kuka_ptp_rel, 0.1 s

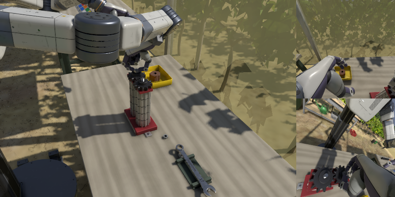R joints 84 30 -95 67 123 -95 -112, 541 -163 221, 0 0 -100, -84 54 0, 5, tips 18 32 106, 18 60 108, 7 43 70, -10 40 62, -21 40 56. L joints 54 35 -57 115 32 -75 93, 575 41 293, 15 -55 -82, -96 -26 0, 69, tips 15 -5 124, 24 -89 126, 6 -89 125, -10 -40 66, -21 -39 59. Torso joints 759. Base. Camera 274 -877 677, 32 73 -61, 92 -40 1

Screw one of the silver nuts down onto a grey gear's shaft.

R: PTP_REL {A1 0.62, A2 3.99, A3 -0.92, A4 5.10, A5 0.40, A6 8.44, A7 10.53}
R: GRIP(0.0)
R: SET_middle({middle_x 0.0, middle_y 0.1, middle_z -1.8})
R: SET_ring({ring_x 0.0, ring_y 0.2, ring_z -1.0})
R: SET_little({little_x 0.1, little_y 0.2, little_z -1.3})
L: PTP_REL {A1 0.16, A2 0.04, A3 0.11, A4 0.07, A5 0.22, A6 -0.15, A7 -0.04}
L: GRIP(68.4)
SET_torso({t1 -1.8})
